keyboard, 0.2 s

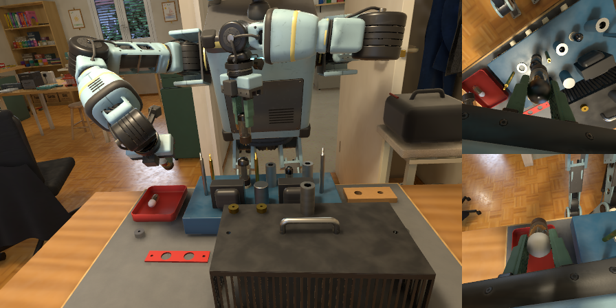R -224 335 750, 2 68 73, 100 0 -2, 31. L 12 243 745, 1 100 0, 62 0 -78, 31. Base. Camera 691, -4 41 91, 100 9 0

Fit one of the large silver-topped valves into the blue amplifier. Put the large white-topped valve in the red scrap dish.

R> a9 f34 w1 i6 e3 x31 L> a41 f13 w2 x10
